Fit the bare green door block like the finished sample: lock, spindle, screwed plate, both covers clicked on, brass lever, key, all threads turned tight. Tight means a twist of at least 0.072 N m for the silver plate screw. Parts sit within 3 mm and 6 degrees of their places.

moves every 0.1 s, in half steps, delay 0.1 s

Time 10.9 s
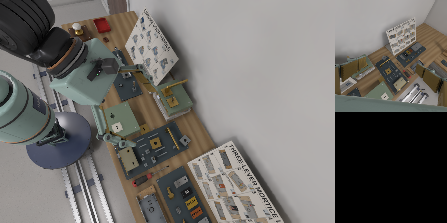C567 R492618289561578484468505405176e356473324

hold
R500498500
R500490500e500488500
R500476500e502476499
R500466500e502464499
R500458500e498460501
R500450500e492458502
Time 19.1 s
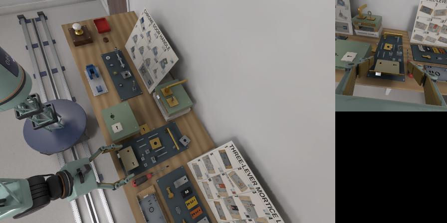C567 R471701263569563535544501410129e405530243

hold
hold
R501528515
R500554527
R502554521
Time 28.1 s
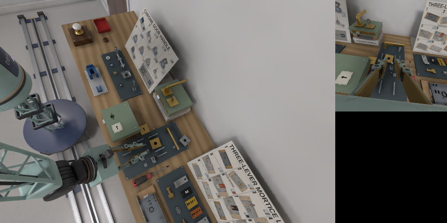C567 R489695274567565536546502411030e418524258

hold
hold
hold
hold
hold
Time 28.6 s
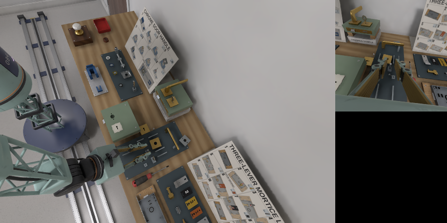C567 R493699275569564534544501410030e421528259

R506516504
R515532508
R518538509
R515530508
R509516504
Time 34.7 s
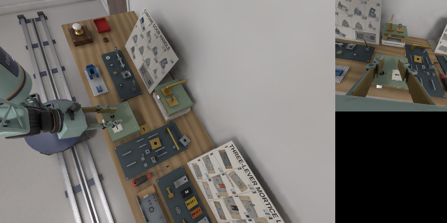C567 R458689314568564536546500411054e423522264

R615494462496490502500
R618500463496490502500
R614504464496490502500
R615508466496490502500
R616512468496490500500
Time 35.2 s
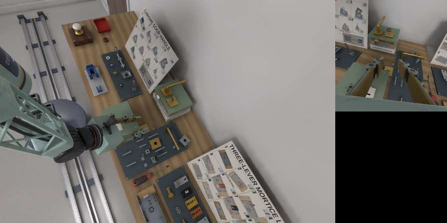C567 R490689303561567543556501417054e427514275

R617514470496490500500
R617518470496490500500
R618522472496490500500
R617526474496492500500
R614532478495494498500
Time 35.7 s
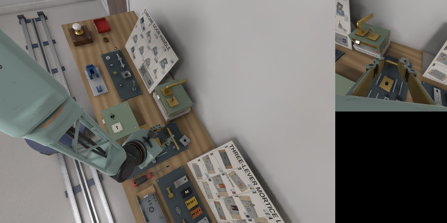C567 R522694295552570549567502426054e436525280

R613540483496498497500
R606548489498500496500
R581554501
R553554511
R523534511
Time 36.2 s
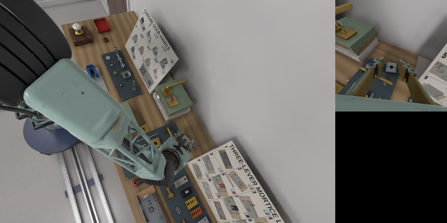C567 R548706292548571551571503430054e446548283

R507512505497504495500
hold
hold
hold
hold
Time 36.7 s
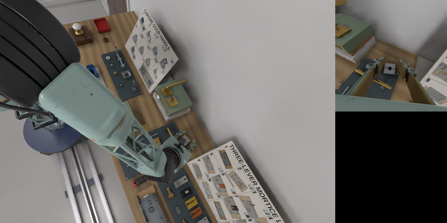C567 R550708293550571549570500428054e448552284

R505518506
R510536511
R512540514
R510530511
R505516504
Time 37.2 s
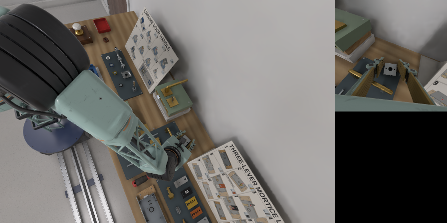C567 R552715295550571550570500429054e450557286

hold
hold
R500498500500500500460
R500502500500500500460
R500500500500500500460
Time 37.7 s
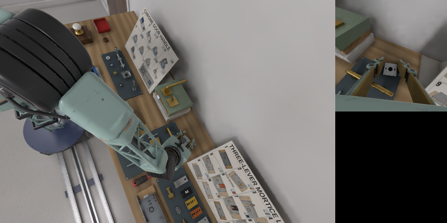C567 R552716296551571550570500428048e450559286

R500500500500500500490
R500500500500500500490
R500500500500500500490
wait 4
R505476497499500498500
R504448495500500496500
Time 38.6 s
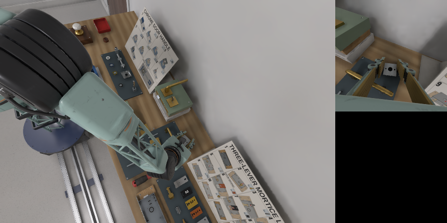C567 R552716296551571549570500428047e450559286

R482422505502502495500
R455414518506502490500
R422428533511502490500
R399448540514502493500
R389464543513504495500
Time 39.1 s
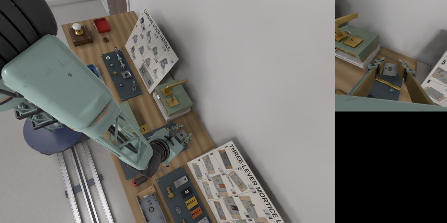C567 R540697300559564548566496425047e445539286

R386472540512504496500
R385478538510506497500
R384480537508506498500
R382482533505508502500
R380484529502508504500
